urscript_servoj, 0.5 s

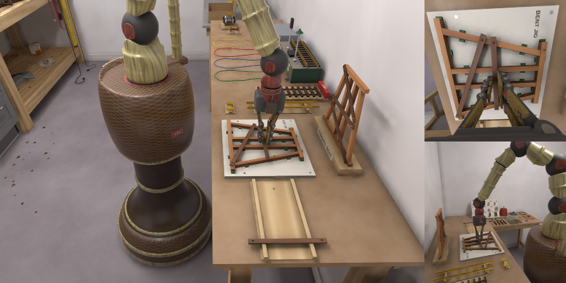R joints -19 14 40 96 0 29 60, 511 161 45, 0 0 -100, 66 75 0, 12. Torso joints 259. Camera 1008 -526 690, -58 52 -63, 67 74 -1
servoj([-0.3234, 0.2507, 0.6944, 1.6797, -0.0081, 0.5115, 1.0519])
rq_move(232)
set_torso([0.259])

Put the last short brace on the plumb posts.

servoj([-0.3226, 0.2450, 0.6919, 1.6829, -0.0070, 0.5166, 1.0501])
rq_move(203)
